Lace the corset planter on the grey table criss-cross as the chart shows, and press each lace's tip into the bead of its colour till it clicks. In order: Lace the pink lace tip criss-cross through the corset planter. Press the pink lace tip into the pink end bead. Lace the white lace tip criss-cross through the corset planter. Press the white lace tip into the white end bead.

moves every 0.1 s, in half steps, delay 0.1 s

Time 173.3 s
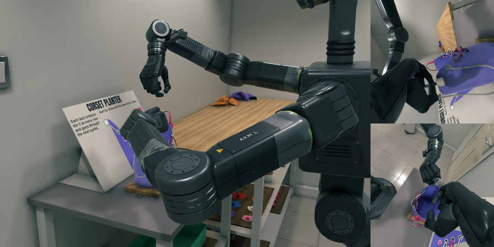C514 R484548535529596507458519411006t518532606i518563608m506543574r490541566l478539560e547529564 L472570506450534580419513444000t517462604i519448607m507455563r490457556l478459551e503560384

hold
hold
hold
hold
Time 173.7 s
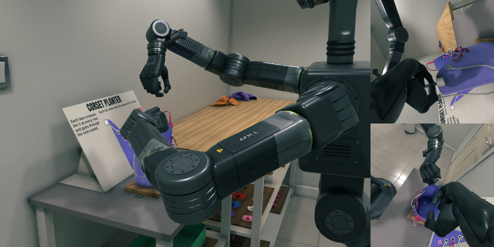C514 R484548535529596507458519411006t518532606i518563608m506543574r490541566l478539560e547529564 L472570506450534580419513444000t517462604i519448607m507455563r490457556l478459551e503560384

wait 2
L502502499
L502498499t505487494i504515490
Lt501495498i501506497
L502498499500500500500t499500500i500499500
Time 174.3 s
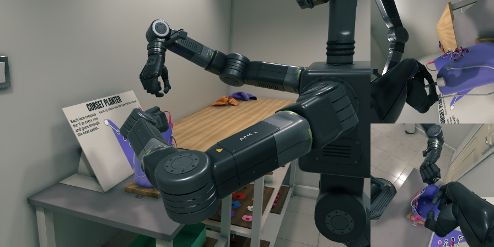C514 R484548535529596507458519411006t518532606i518563608m506543574r490541566l478539560e547529564 L472569506450534580419514444000t518462605i519448607m507455563r490457556l478459551e503559384

Lt500501500
L500498500t500502500i500499499
Lt501503501i500499499
Lt500506500i499494499m500500502r500501501l500501501
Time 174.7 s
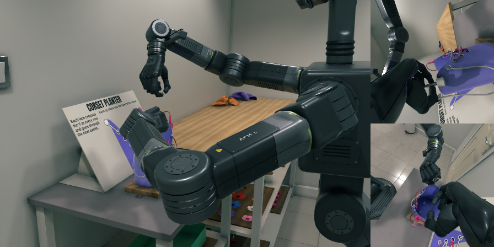C514 R484548535529596507458519411006t518532606i518563608m506543574r490541566l478539560e547529564 L472570506451535580419514444000t517464605i519445608m507455563r490457556l478459551e503559384

Lt500506501i499491500m500501506r500502504l501502503
Lt500503501i499491500r500501503l500502505
Lt500500501i499496501m499500506r500501507
R505498502t499497500i499502499 L504498501t500502500i499497500m499500505
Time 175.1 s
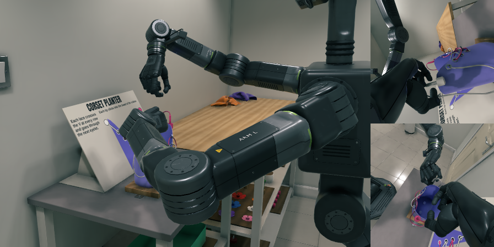C514 R484548535529596507458519411006t518532606i518563608m506543574r490541566l478539560e547529564 L471570506450534580419514444009t517470606i518435607m507456569r490459560l478461555e503559384

R515496505t499491500i499508499e509498514 L510496492t499509501i499493500m500500505l501500502
R529492509t498487501i498513500e520496531 L517494477t498513501i499488500m500500502r500500502
R551486518t498487502i498514501e535502551 L530486453t499510502i499488501m500500501r500500502l501500502
R571480526t499490502e549502565 L538480435t499508501i499493501m500500501l500500502
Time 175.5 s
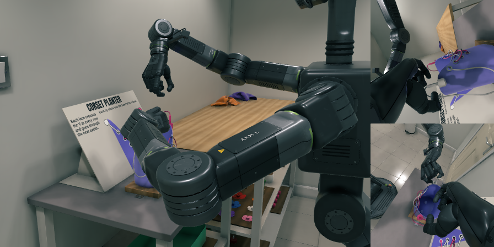C514 R487547536529596508458520411021t516522607i517573608m506543574r490541566l478539560e549529567 L473569503450534580419514444024t516480607i516426608m506456573r490460565l479461557e504559381

R582478528e559498570 L540470426i499497501
R582480528t500498500e559492564 L536470428l500500501
R570482524e554490551 L528470437
R556486520e543494538 L520476448
